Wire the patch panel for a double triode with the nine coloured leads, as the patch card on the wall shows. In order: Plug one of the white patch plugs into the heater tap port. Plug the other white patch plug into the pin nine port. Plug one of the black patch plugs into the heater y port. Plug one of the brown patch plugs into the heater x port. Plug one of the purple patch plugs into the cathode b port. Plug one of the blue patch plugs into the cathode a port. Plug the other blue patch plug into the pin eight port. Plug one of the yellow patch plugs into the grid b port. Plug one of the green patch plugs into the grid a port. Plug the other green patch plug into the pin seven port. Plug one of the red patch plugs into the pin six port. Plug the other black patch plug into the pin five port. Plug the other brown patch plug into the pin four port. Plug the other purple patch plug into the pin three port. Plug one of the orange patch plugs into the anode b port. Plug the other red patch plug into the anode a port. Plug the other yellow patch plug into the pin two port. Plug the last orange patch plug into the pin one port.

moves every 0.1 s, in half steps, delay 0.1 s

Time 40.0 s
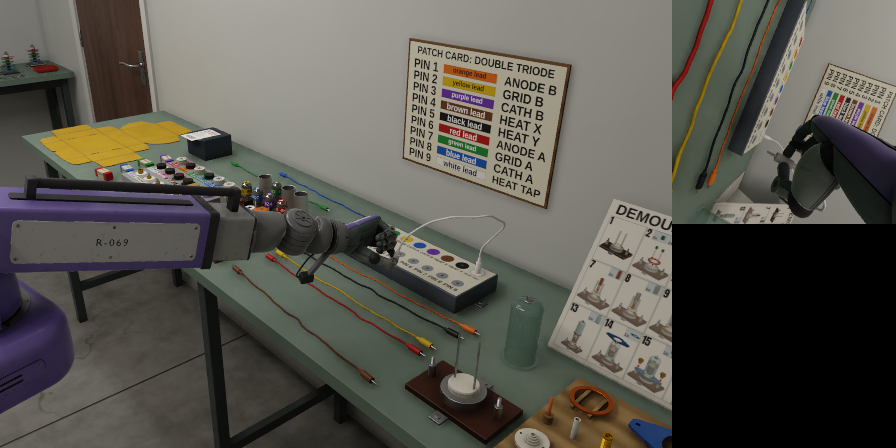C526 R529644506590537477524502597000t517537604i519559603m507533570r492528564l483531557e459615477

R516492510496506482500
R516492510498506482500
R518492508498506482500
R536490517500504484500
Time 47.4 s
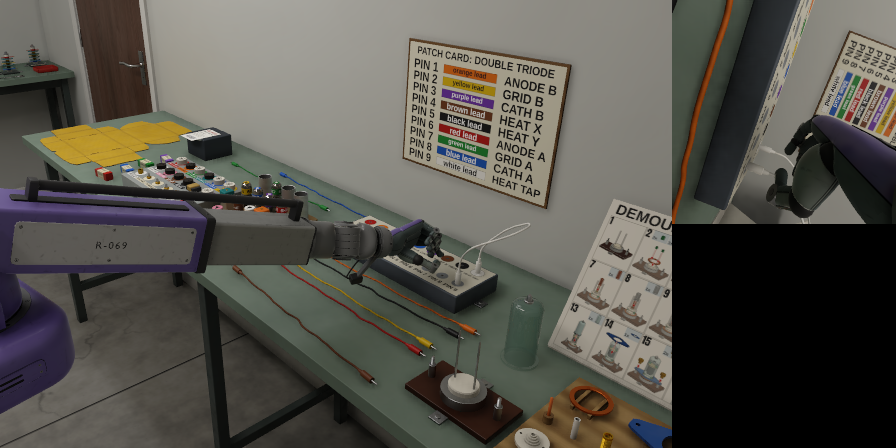C526 R552654527588537471535488593007t517529604i518567605m507536586r491531578l482533569e481630500

R421490546535516547500
R431496542529520555500
R439500537523520559500
R439502539519522566500
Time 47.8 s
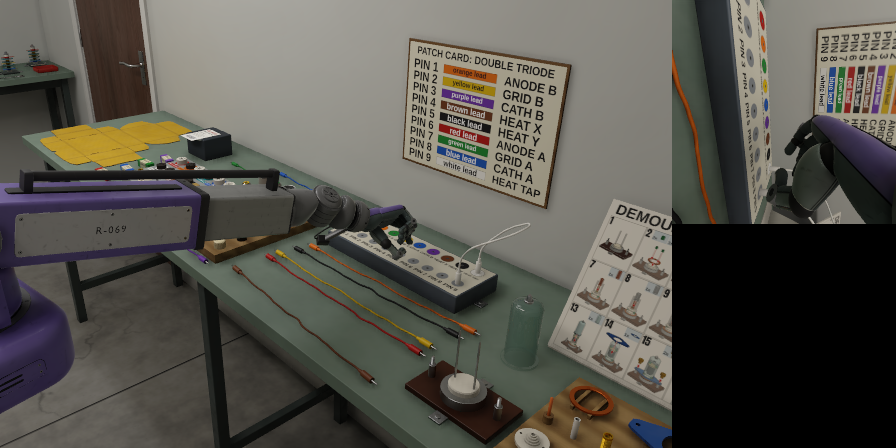C526 R536654535567569473551484584007t517529604i518566605m507536586r491531578l482532570e472617507

R433502543514526574500
R425504550514526580500
R417508554516526578500
R407510554525526565500
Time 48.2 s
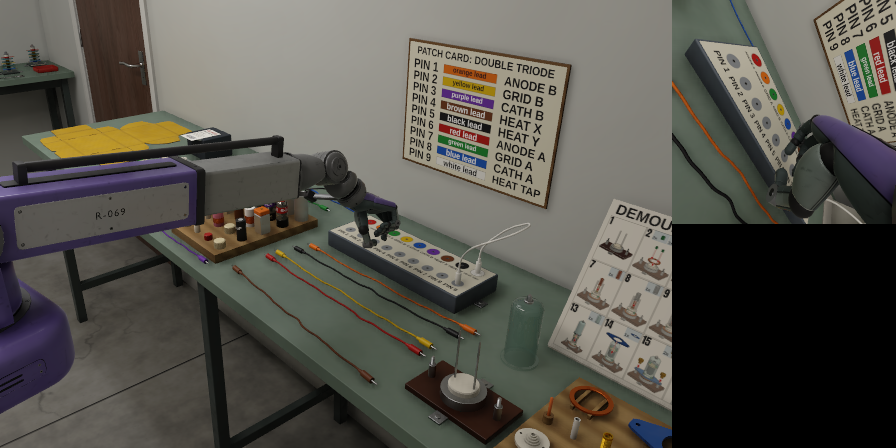C526 R520656545521594473567506574007t517529604i518566605m507536586r491531578l482532570e475604517

R399512556535524543500
R391516556539520523500
R393518554540514511500
R405514548530508509500
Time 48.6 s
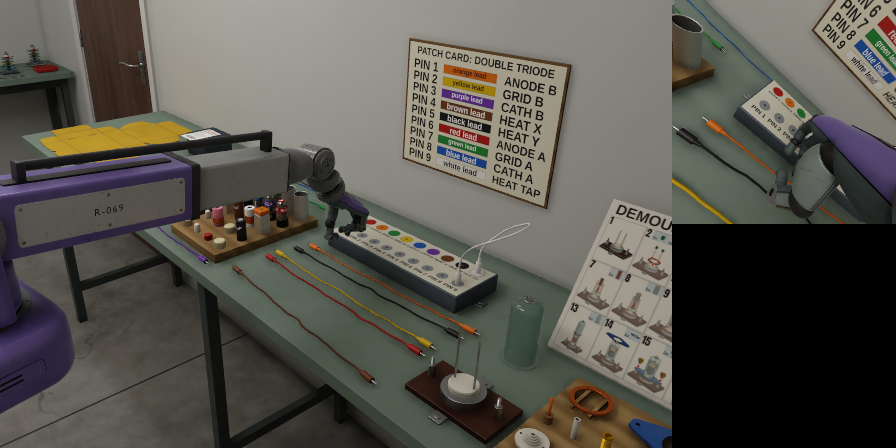C526 R499659557492600495575509566007t517529604i518566605m507536586r491531578l482532570e469603521

R427512538518504508500
R459506523
R484502508502500502500
hold
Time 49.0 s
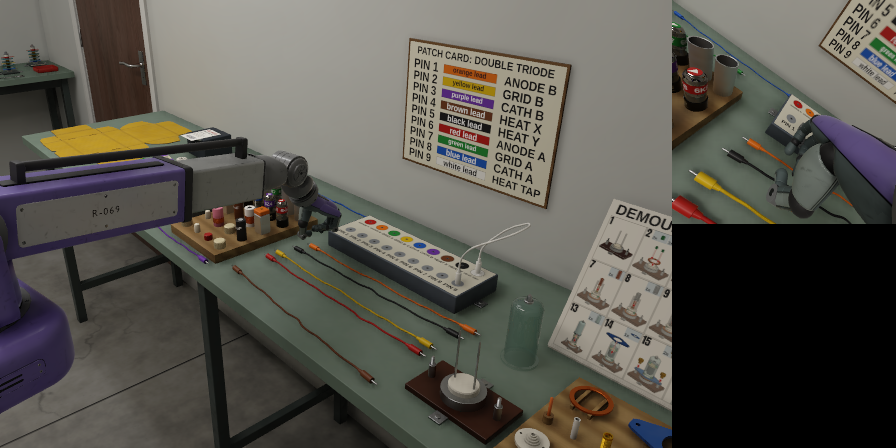C526 R486661565489599506576505564007t517529604i518566605m507536586r491531578l482532570e457606522

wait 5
R500498496
hold
hold
hold
R488508514500494500500
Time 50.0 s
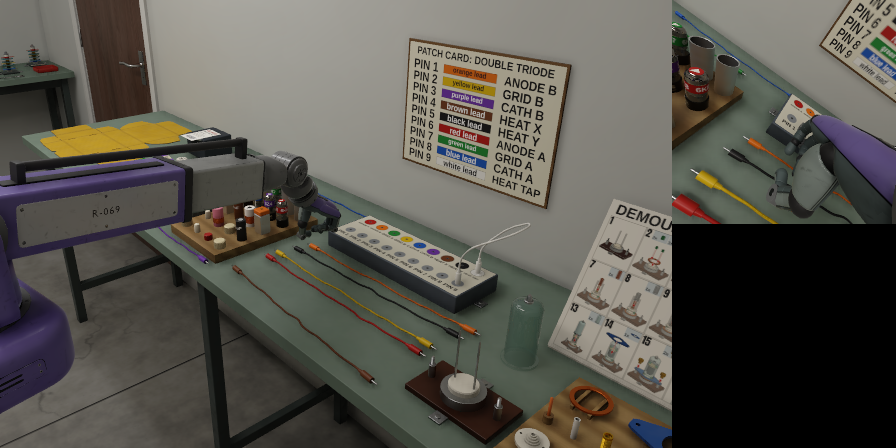C526 R486661564488599506576505565007t517529604i518566605m507536586r491531578l482532570e457607521

R475522531500490500500
R461540547502484500500
R455552551502480500500
R465556539502484500500
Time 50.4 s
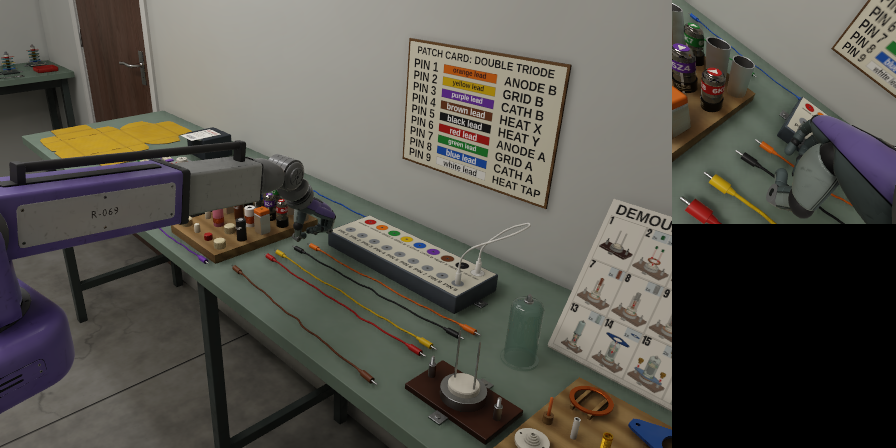C526 R481666570488599505572505569007t517529604i518566605m507536586r491531578l482532570e454610526

R484554518500492500500
R496542504
R500528498
R500512498
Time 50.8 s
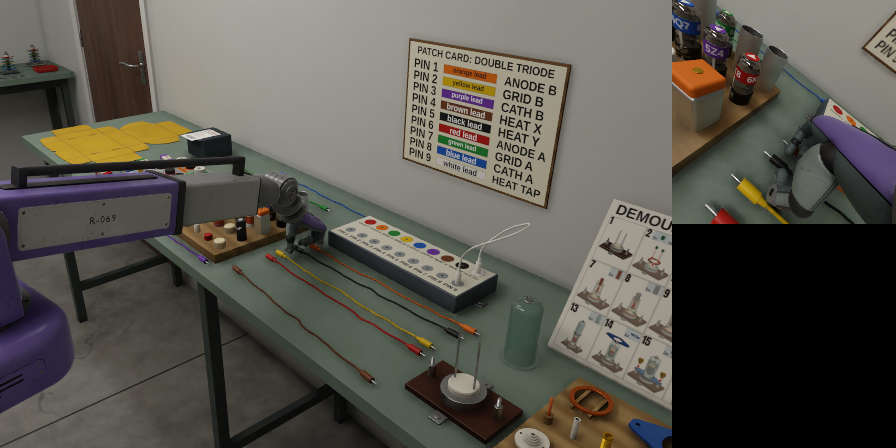C526 R477677575488599504566505575007t517529604i518566605m507536586r491531578l482532570e452620530

hold
hold
hold
hold
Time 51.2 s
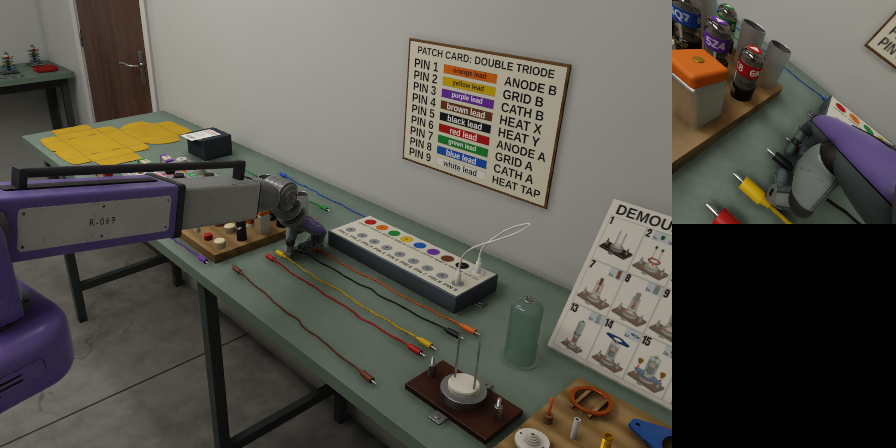C526 R476678575488599505566505575007t517529604i518566604m507536586r491531578l482532570e452621530

Ri499501501
R500504498t500501499i500499500
R498506500t501504498i501497499m500500498r500500497l501500499
R498508500t501505498i501495498m500498496r500499496l501499496
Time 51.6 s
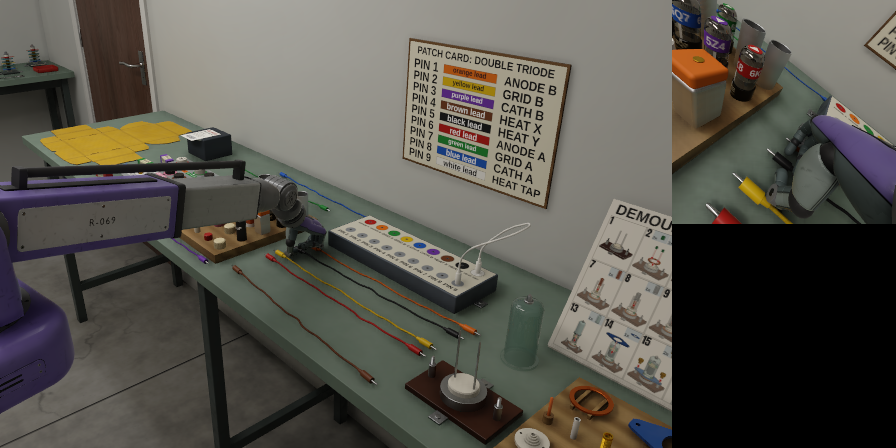C526 R476678575488599505566504575006t517529604i518565604m507536586r491531578l482532570e452622530

Rt501506499i501496499m500498496r500499496l502499496
Rm500498496r500499496l502499496
Rt500504500i500498500m500498496r500499496l502500496
Rt500503499i500497500m500499496r500499496l501499496
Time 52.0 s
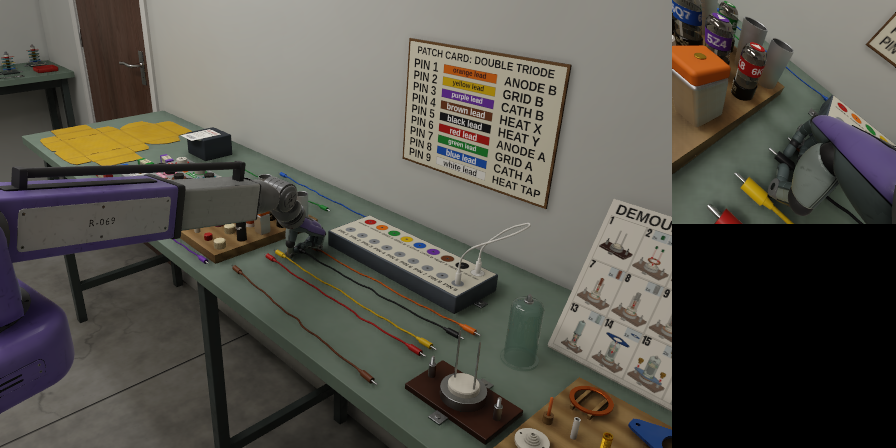C526 R476679576488599505566504575000t518535602i519560602m507534582r492530575l483531566e452622531

Rt500504499m500499496r500499496l501499496
Rt500504499i500496499m500499496r500499496l500499496
Rt500505499m500499496r500499496
Ri501496499m500499496r500499496l500500498
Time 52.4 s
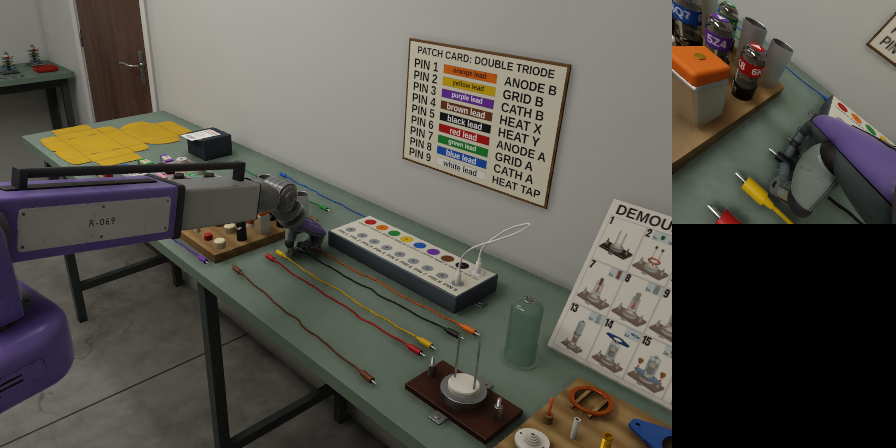C526 R476679576488599505566505575000t518537603i519559602m507532577r492529570l484530561e452622531

R500498498m500500496r500499496l500501498
R500496498r500500496
R500494498
R500486498t500503499i500497499m500501498
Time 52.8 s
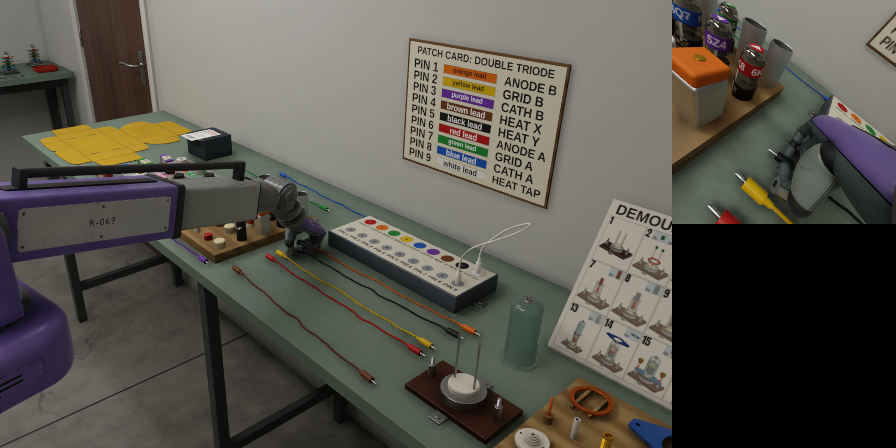C526 R476679576488599504566505575000t518537603i519559603m507532572r492528566l483531557e452622531

R500478498t501501499i500498499m500501500r500501499l501500502
R500472498m500501503r500501501l501500504
R500470498m500501505r500501502l500500505
R500472498r499501502
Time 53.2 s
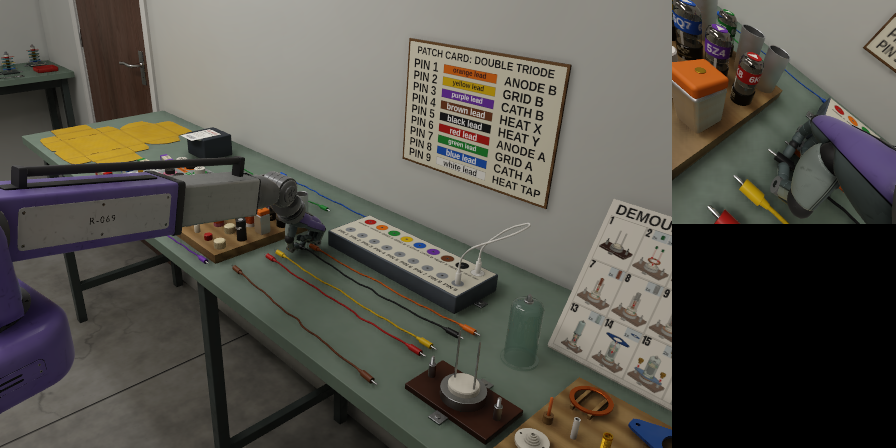C526 R476676576488599504566505575000t518537603i519560604m507533572r492529566l483531558e452619531

R500478498
R500484498
Rm500500502l501500502
hold
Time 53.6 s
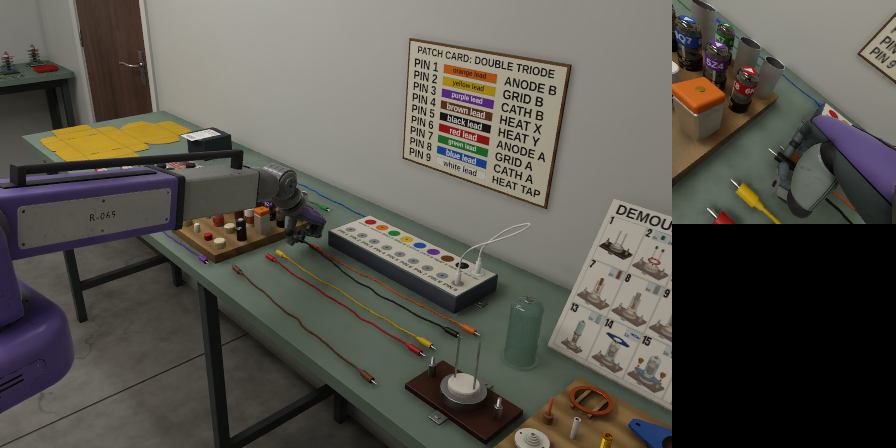C526 R476671576488599504566505575000t518537603i519560604m507533576r492530569l483531561e452615531

hold
R498468500504498498500
R494434502506498496500
R488404506510498492500
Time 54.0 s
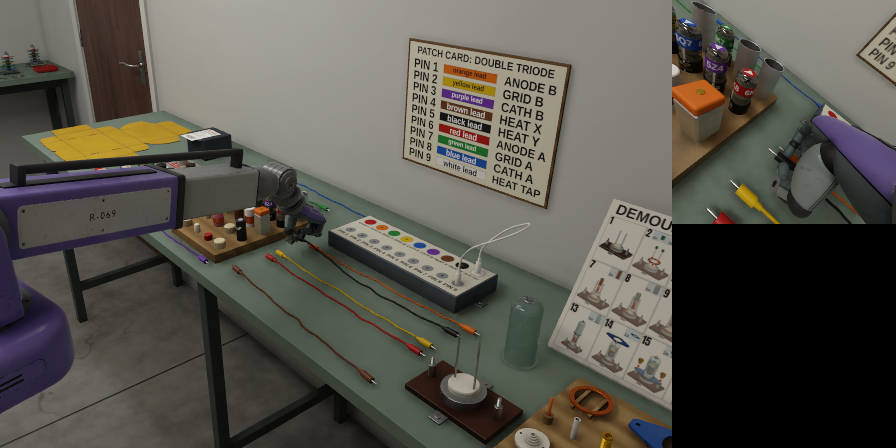C526 R476670576488599505566504575000t518537603i519560604m507533578r492530570l483531562e452614530

R486390510512498490500
R484380512514496490500
R484378514514496490500r500500499
R484378514514496490500t500503499i501496498m500500499r500500498l501500500
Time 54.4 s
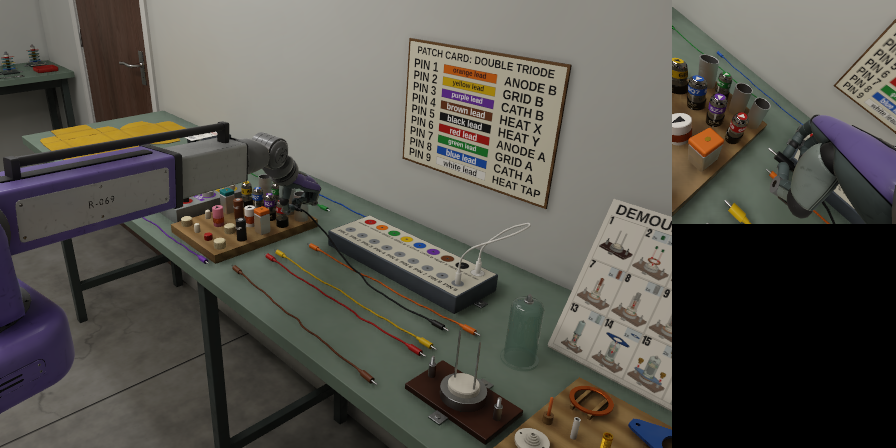C526 R474648578494599512565494576000t518537603i519560604m507533578r492530570l483531562e447598528

R486376512514498490500m500500497r500500496l501500499
R494378508516498490500t500504498m500499496l501500498
R508382502516500490500t500505498i500495498m500499496r500499496l501500498
R536390491514504490500i500495497m500499496r500500496l501500498
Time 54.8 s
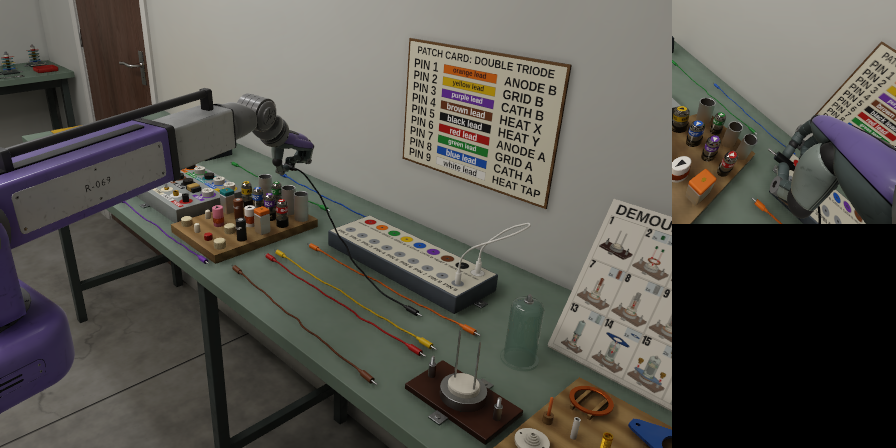C526 R471624581501598522563483576000t518537604i519559604m507533575r492530568l483531560e443581526

R562408479512510492500t501506497i501494497r500500496
R587440468508514494500m500500497l500500499
R603470458504516496500
R611496454500516500500
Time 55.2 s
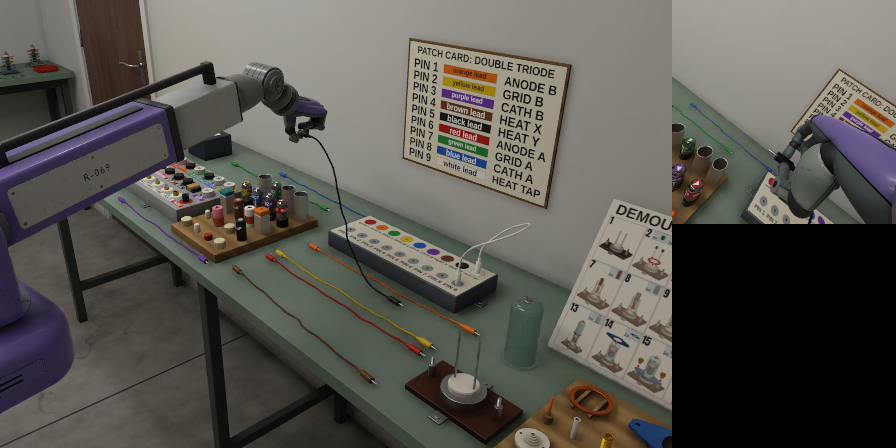C526 R483605579507595530565473571000t518537604i519558603m507532571r492529565l483531557e449569522

R611510452498516502500
R609520452496516500500
R609524452494514496500
R609526452488510488500
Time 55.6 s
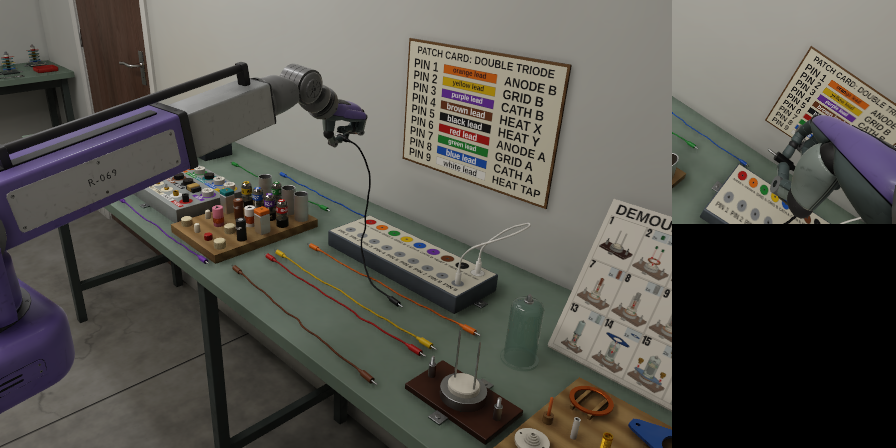C526 R505607570510596528573474563000t518537604i519558603m507532570r492529565l483531557e465569518

R607526452480504482500
R605524454471498471500
R605524456465494463500
R601528458459492453500
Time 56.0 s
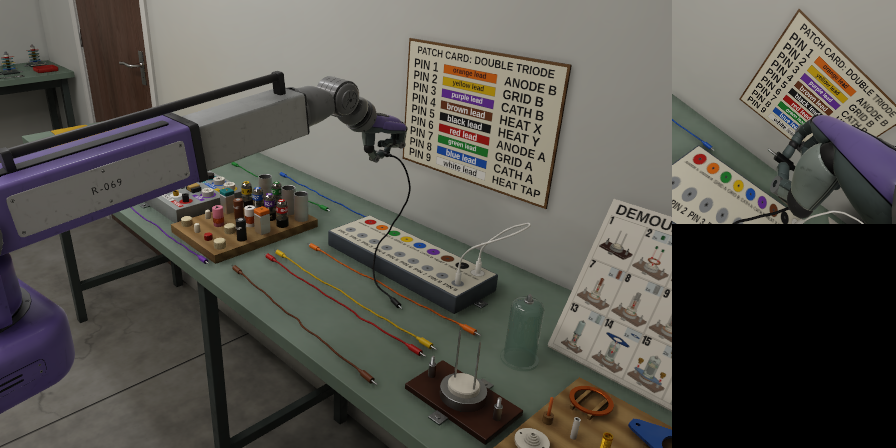C526 R528612560522596515572474564000t518537604i519558603m507532570r492529565l483531557e480573516

R597532458455492441500
R589536462453492433500
R583542462452492429500
R575548464451490433500
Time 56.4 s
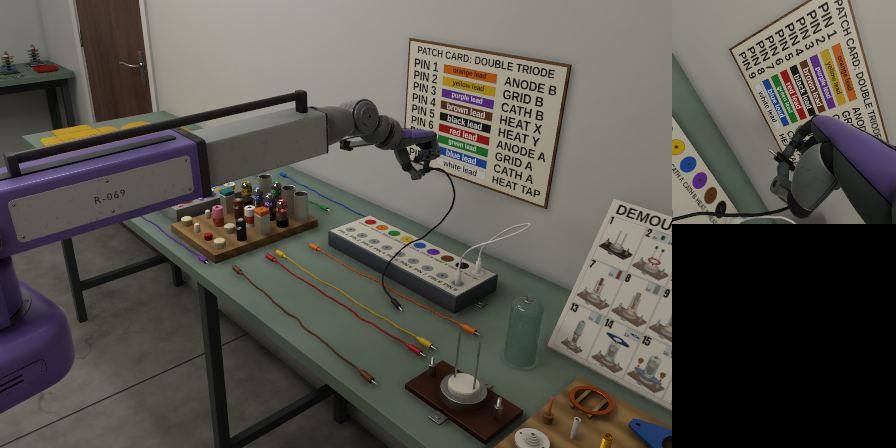C526 R550618551556582490557470576000t518537604i519558603m507532570r492529564l483531557e488584517

R571558466447490437500
R561576467443488445500
R549596471439488453500
R533606477445492465500t500505498i500496498l501500500
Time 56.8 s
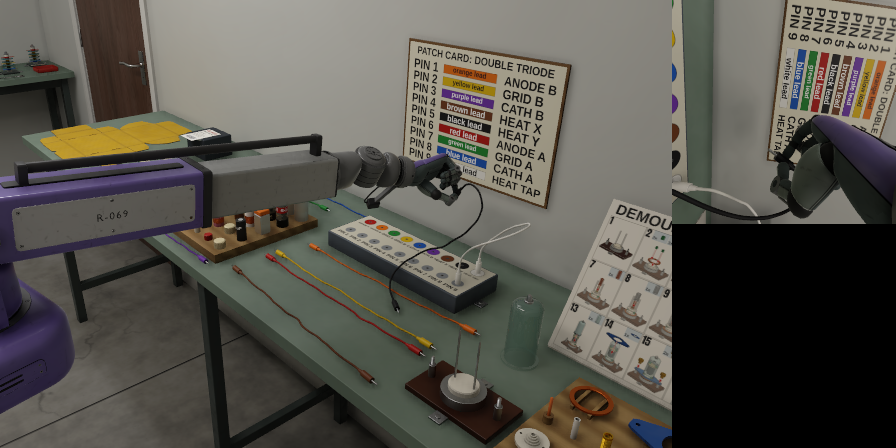C526 R566629544585544472540479589000t518537604i519558603m507532570r492529564l483531557e493606516

R520606482455494475500t500503499i500497499m500500501l501500501
R510584488470498487500i500498499m500500504r500500501l501500503
R504560492486500498500m500501505r500500502l501500504
R500530496496500502500m500501505r499500503l501500505
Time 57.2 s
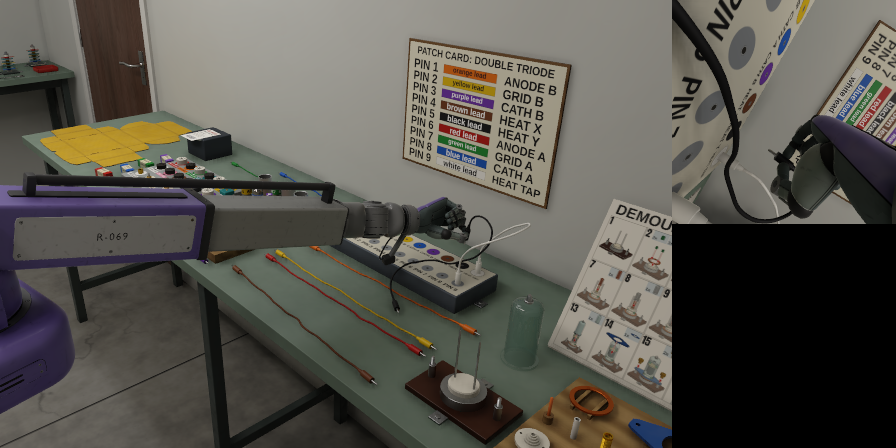C526 R571649540593517466534502594000t518537604i519559604m507532571r492529565l483531557e497629516

hold
Rm499500503r499500501
Rl501501502
hold
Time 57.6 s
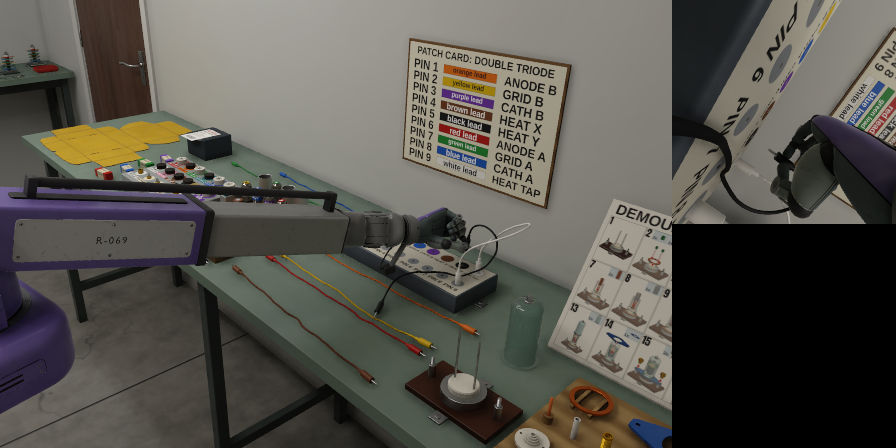C526 R572653540592517466534504594000t517537604i519559604m507533576r492529569l483530561e497632516

hold
hold
hold
R498496500
hold
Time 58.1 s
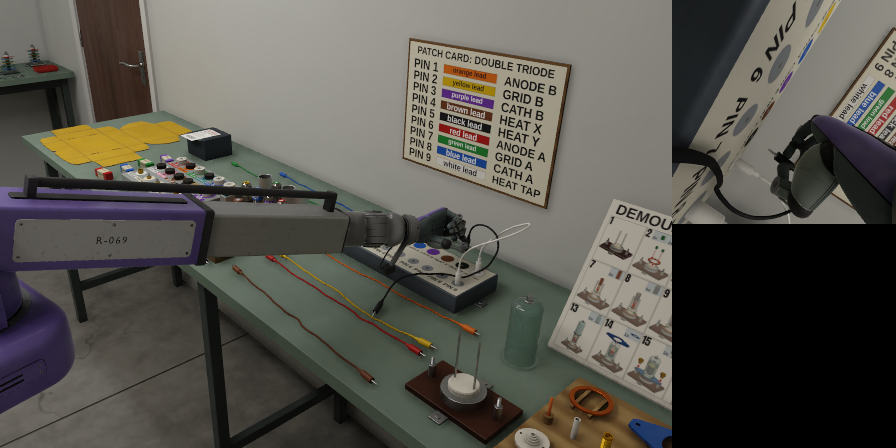C526 R572653540592518466534504594000t517537604i519559604m506533577r492530570l483531562e497632516

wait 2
Ri501496498r500500499
Rt501504498m500500499r500500498
Rm500500498r500500497l501500500
Rl501500499
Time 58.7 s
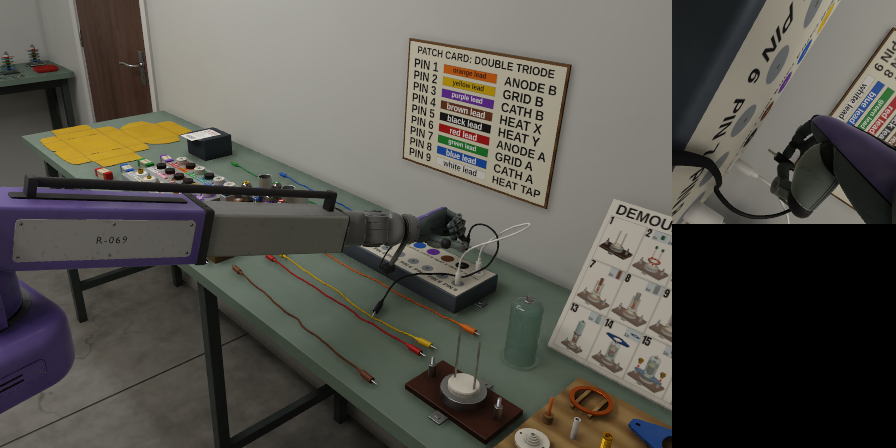C526 R571653540592518466534504594000t518537604i519559604m506533577r492530570l483531562e497632516

Rr500500497
hold
hold
R498516498
R496532498
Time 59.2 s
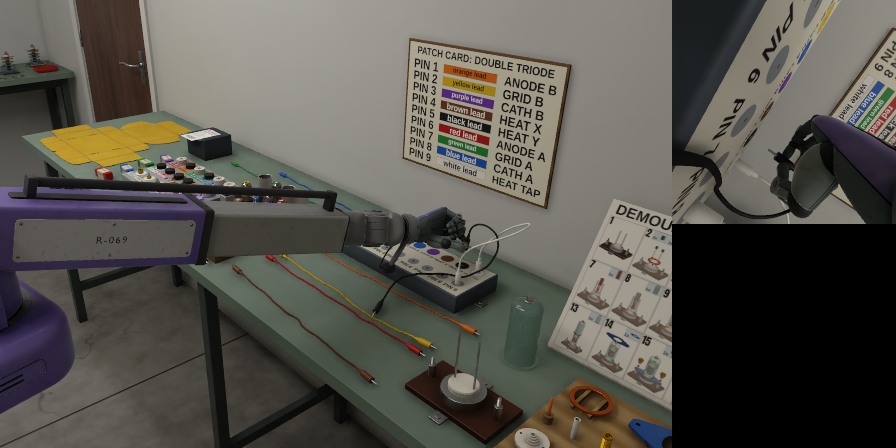C526 R571653540592518466534504594000t518537604i519559604m506533575r492530568l483531560e497632516

R496534498m500500499r500500498
R498520498
R500510498
R500506498
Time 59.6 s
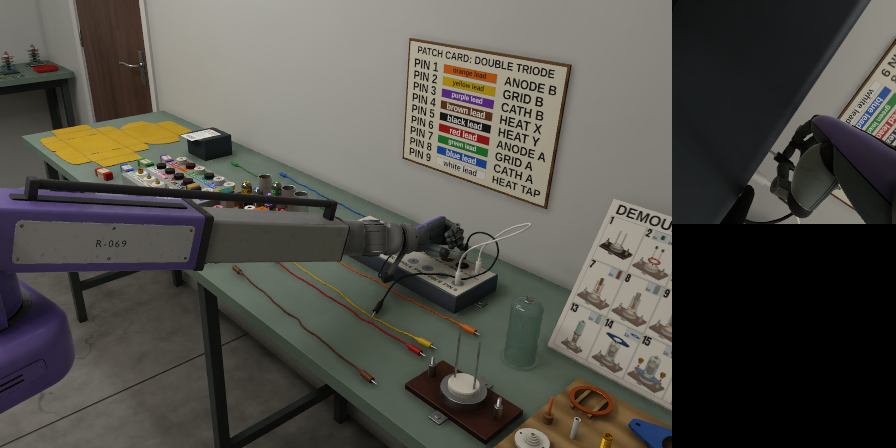C526 R571659540592518466534504594000t518537604i519559604m506533575r492530568l483531560e497637516

R498504498
R498504498
hold
hold
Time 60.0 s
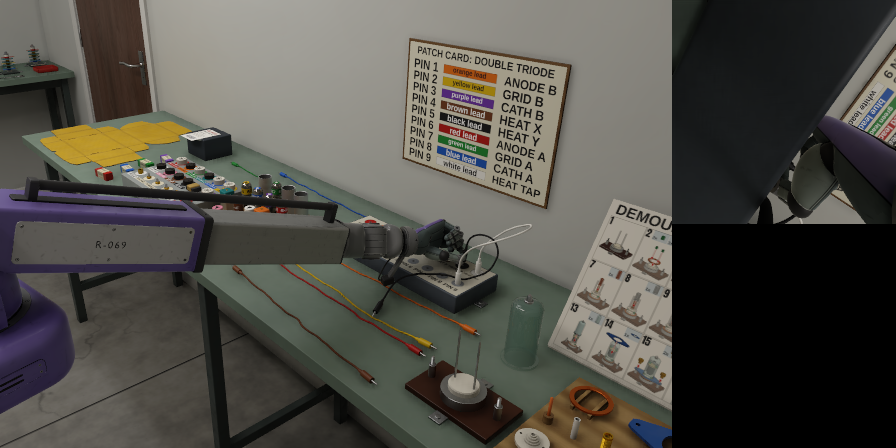C526 R571660540592518466534504594000t518537604i519559604m506533575r492530568l483531560e497639516

hold
hold
R498500498t501508496i501493496
R496500498t501513493i502489493
R496500500t502515491i503487491m501500498r500500497l500500499
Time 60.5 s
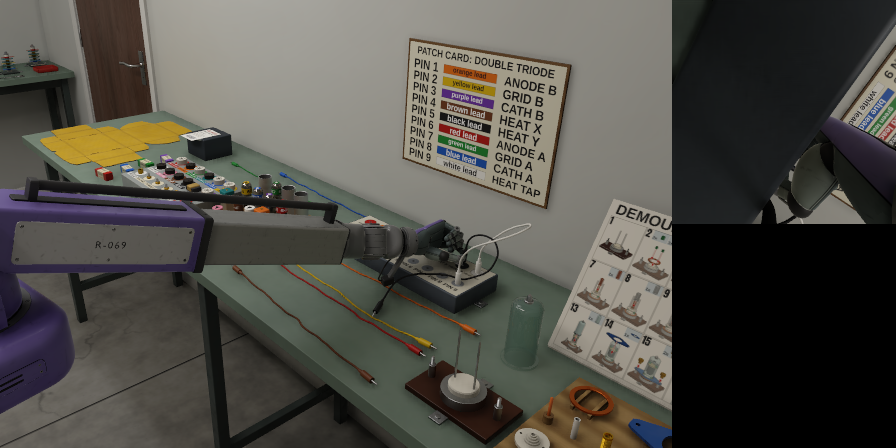C526 R571661540592518466534504594000t518537604i519559604m506533575r492530568l483531560e497639516

R496500500i503487491m501500497r500500496
R498502498500500502500m500500497l501500498
R498506498502500504500t503517489i504485490m500500497
R500508498502500506500t503519486i504482487r499499498
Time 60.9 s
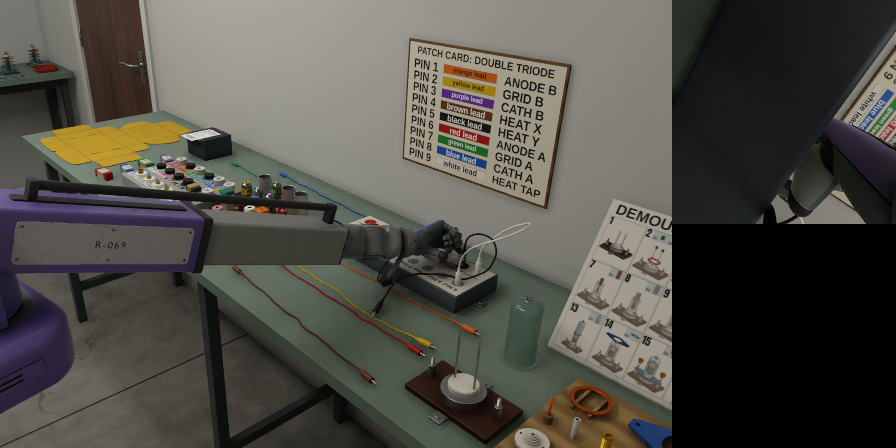C526 R570661540592518466534504594000t517538604i519558603m507533572r492530565l483531558e496639516

R500510498502500508500t504522483i505480484
R500508498502500508500t504524480i505479483
R498510498504500508500t505527477i506478480r500500498
R500512498t506527475i506477478
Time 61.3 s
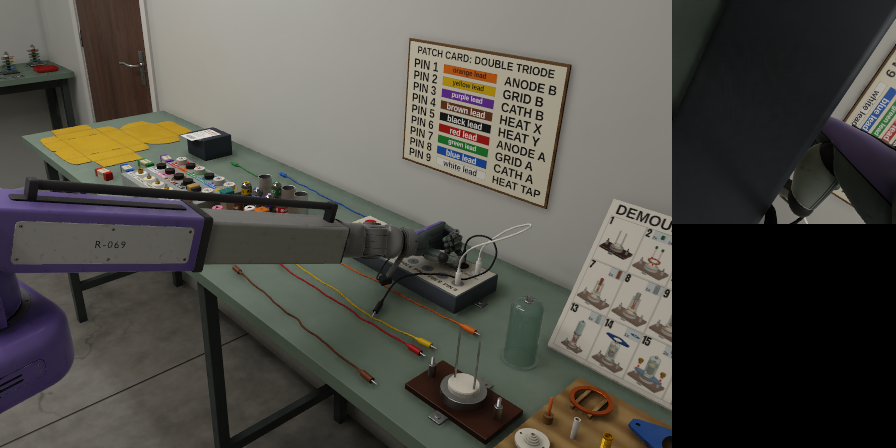C526 R570662540591523466534504594000t517539604i519557603m507533570r492529564l483530557e497638516

R500514498502500504500
R500514498
R502514498
hold
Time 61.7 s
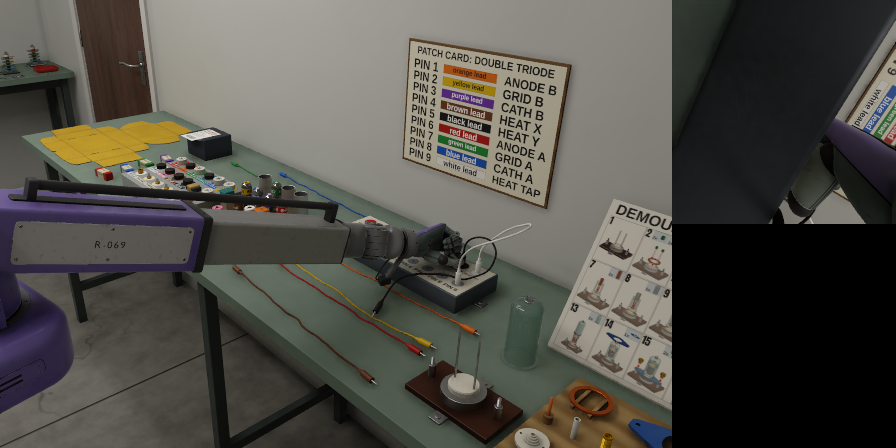C526 R570664540591526467534504594000t517539604i519557603m507533570r492529564l483530557e497638516

hold
R502506498t505522482i505481485l500501500
R502504500t502508495i502493496r500500499l500501500
Rt500499500i500501500r500500501l500500501
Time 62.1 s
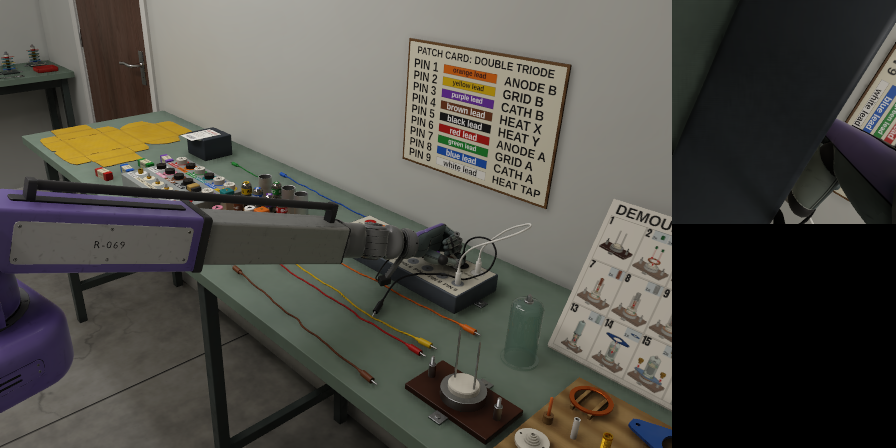C526 R570664540591526467534503594000t517539604i519557603m507533570r492529564l483531557e498639516

R502504498r500500501l500499500
Rt500499500
R502500498i499501501r500500499
Rt500497501i499503501
